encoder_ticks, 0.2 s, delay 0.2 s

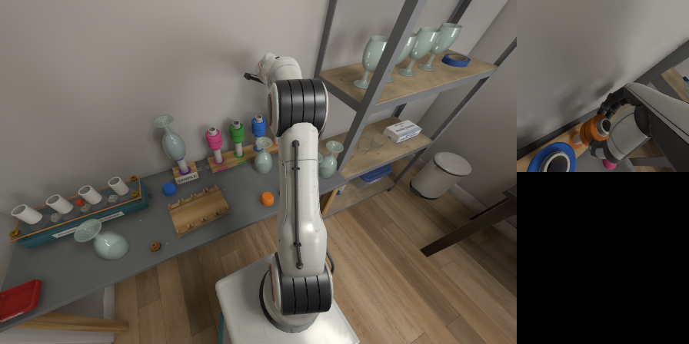R joints 22 35 74 -46 55 41, 729 -338 201, -3 0 -100, 49 -87 -2, 58, tips 22 25 177, 34 103 178, 9 105 178, -15 61 79, -31 59 72. Torso joints 460. Base. Camera 12 121 763, 58 -28 -76, -44 -90 0
2293,2442,2889,1523,2674,2510,58,22,25,177,34,103,178,9,105,178,-15,61,79,-31,59,72,460,0,0,2048

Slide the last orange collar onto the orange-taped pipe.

2293,2436,2876,1527,2693,2490,64,22,21,177,34,107,178,9,109,178,-15,61,79,-30,59,72,461,0,0,2048
